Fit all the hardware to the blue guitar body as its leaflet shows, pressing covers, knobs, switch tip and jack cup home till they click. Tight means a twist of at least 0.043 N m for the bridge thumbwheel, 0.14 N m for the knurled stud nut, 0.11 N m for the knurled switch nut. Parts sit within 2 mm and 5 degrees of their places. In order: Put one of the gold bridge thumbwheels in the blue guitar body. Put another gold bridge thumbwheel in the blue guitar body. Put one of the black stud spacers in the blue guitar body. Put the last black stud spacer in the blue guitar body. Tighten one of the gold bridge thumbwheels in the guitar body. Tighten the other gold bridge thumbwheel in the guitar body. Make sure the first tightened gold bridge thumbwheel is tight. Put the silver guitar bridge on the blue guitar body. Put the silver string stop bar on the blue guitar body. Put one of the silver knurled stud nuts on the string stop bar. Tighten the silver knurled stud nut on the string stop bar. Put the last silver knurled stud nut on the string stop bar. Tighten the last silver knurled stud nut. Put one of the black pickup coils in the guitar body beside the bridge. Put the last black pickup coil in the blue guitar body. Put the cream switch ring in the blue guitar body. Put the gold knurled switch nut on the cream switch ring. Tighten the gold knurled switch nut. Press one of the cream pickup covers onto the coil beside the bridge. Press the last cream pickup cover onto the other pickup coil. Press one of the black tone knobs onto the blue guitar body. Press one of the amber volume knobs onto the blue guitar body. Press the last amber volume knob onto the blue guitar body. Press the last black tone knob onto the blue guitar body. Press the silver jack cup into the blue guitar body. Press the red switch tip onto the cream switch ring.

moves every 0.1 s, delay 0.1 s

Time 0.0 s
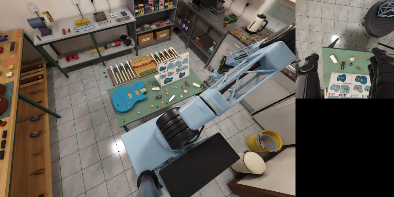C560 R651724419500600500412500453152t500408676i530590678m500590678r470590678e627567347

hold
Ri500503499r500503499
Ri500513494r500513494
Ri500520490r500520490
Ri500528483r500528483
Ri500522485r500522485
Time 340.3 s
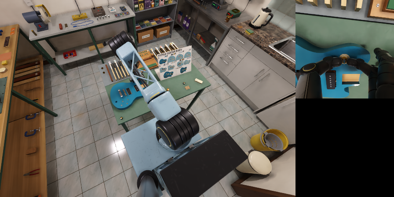C560 R470764461504600502592495539011t500481658i530595676m500515660r470595677e466601392

R500501500500508500500
hold
hold
R500500500
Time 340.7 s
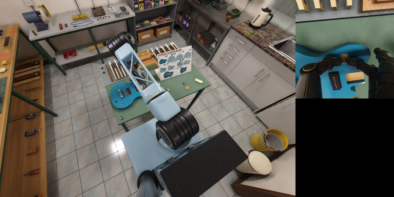C560 R470764461504600501596495529011t500481658i530595676m500515660r470595677e465602391

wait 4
Rt500506497m500491495
Rt500502499m500497499
Rt500499500m500501500
hold
Rt500498500m500501500
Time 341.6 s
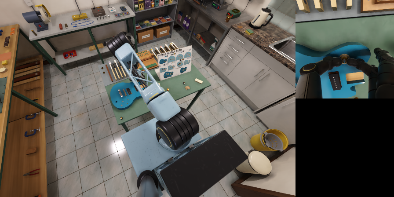C560 R470764461504600501596495529012t500480658i530595676m500516660r470595677e465602391

Rt500498500m500502500
Rt500497500m500504500
Rt500498500i500505497m500504500r500505497
Rt500499500i500517491r500517491
Ri500517491m500501500r500520488
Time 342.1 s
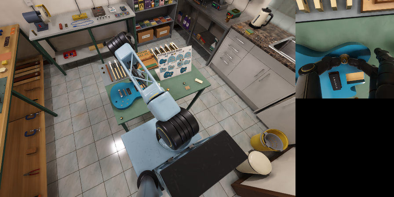C560 R470764461504600501596495529018t500478658i530601674m500520660r470601674e465602391

Ri500516490r500520487
Ri500512491r500512490
Rt500501500i500510492
Ri500509493r500509492
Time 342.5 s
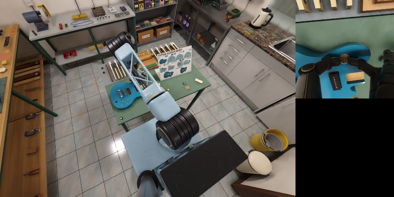C560 R470764461504600501596495529019t500478658i530619662m500520660r470617663e465602391

Rr500507494
R500499500
R500496500i500501499r500505496
R501492499t500498500m500502500
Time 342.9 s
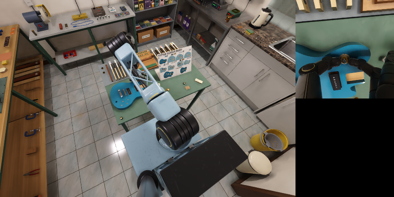C560 R470763461504600501596495529018t500478658i530623659m500520660r470623658e465601391

R507489494500501500500t500494500m500505500
R515488489t500491500i500502498m500509500
R526490482500502501500t500489501m500511500
R534494477499503501500t500488501m500511501
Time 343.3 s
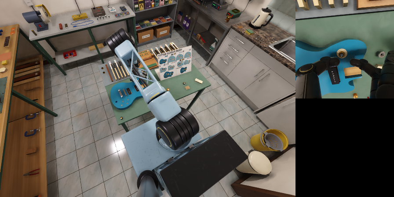C560 R476759457504600502596496527033t500471658i530623659m500528660r470625657e468594391

R542497475499504501500t500488507m500511507
R547499478499505500500t500488511m500512511
R551500483499505500500t500488515m500510514
R553500491500505501500t500488512m500511511
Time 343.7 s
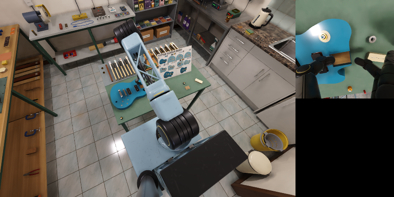C560 R494758448504600501598496521063t500456669i530623659m500543672r470625657e480586396

R554500499500505501500t500488507m500510506
R554501505499504501500t500489503m500511503
R548504510499504501500t500491500m500509501
R542507512
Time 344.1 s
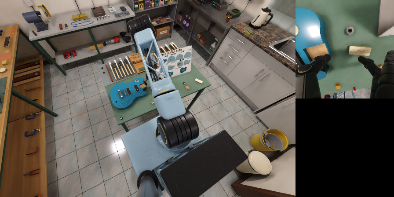C560 R515759449502600500599498515090t500442677i530623659m500555678r470625657e497585402

R533510512500503500500
R523512508
R511512504
R504509502
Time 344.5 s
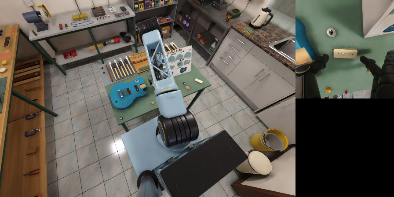C560 R526764453502600500599498513094t500440676i530623659m500558678r470625657e505591405

hold
hold
hold
R500501500
R500502500500501500500
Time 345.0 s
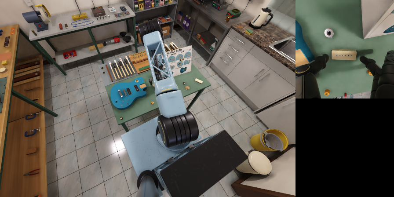C560 R526765453502600500599498513094t500440676i530623659m500558678r470625657e505592406

R500504499
R500505499
R500506500
R500506500
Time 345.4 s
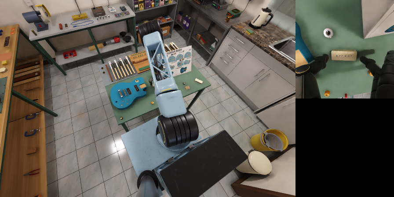C560 R526767453502600500599498512094t500440676i530623659m500558678r470625657e505594406

R500506500
R500506500
R500506500
R500505500
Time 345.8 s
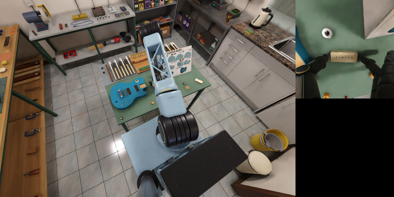C560 R526769453502600500599498512094t500440676i530623659m500558678r470625657e505596407

hold
R500501500
Rt500503500i500502498m500498500
Rt500506500m500495500
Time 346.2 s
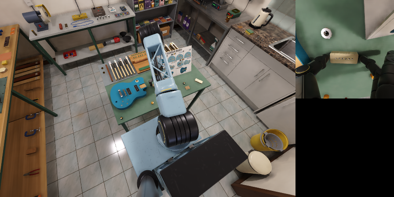C560 R526770453502600500599498512094t500440676i530623659m500558678r470625657e505597407

R500499500
Rm500495500
Rt500504500m500495500
Rt500504500m500495500
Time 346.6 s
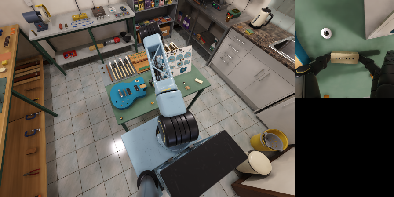C560 R526770453502600500599498512084t500445676i530622660m500552678r470625657e505596407

Rt500501500m500498500r500499501
Rt500504500i500499500m500493499r500496504
Rt500505500i500496504r500493506
Rt500506500i500494505m500492499r500492507
Ri500495504m500492500r500492507
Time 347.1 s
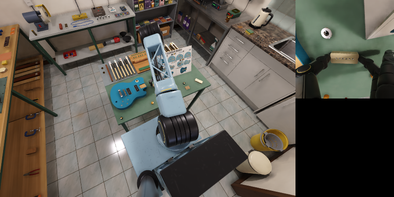C560 R526770453502600500599498512082t500446676i530617664m500551678r470618663e505596407

Ri500495504r500495504
Rt500506500i500496503r500496503
R500499500i500497502r500497502
R500493500
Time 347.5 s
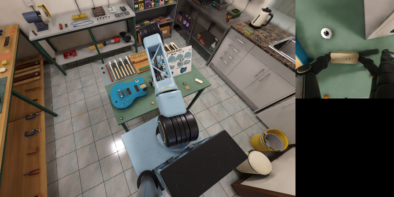C560 R526770453502600500599498512082t500446676i530612668m500551678r470612667e505596407

R500485499
R499471499i500498501r500498501
R493463497500496500500i500497502r500497502
R473463491500481500500
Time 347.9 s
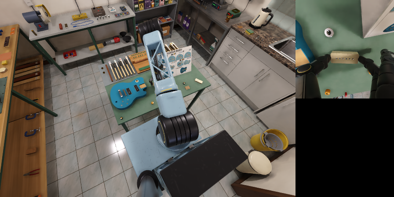C560 R525760453502600501599498514082t500446676i530609669m500551678r470609669e504587404

R452471483499466500500i500496502r500496502
R438482478499456499500
R433490477500453499500
R433496477500452500500i500496502r500496502
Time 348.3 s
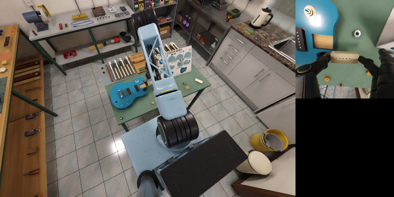C560 R503751445502600502577497564082t500446676i530605671m500551678r470605671e495576398

R433498477499452500500
R434500477499452500500i500496502r500496502
R432500476499452501500
R434501477500453501500
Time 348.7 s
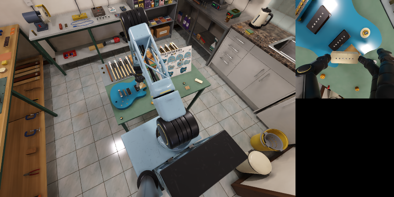C560 R475751435501600502518498598082t500446676i530601673m500551678r470601673e484574393

R437502479500455501500
R445506481500461500500
R457510485500470500500
R474512491500482501500
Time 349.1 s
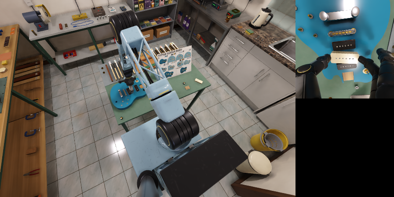C560 R453753427500600502462498593082t500446676i530601673m500551678r470601673e474576388

R489512496500492501500
R498507499
R500502500500500500500
hold
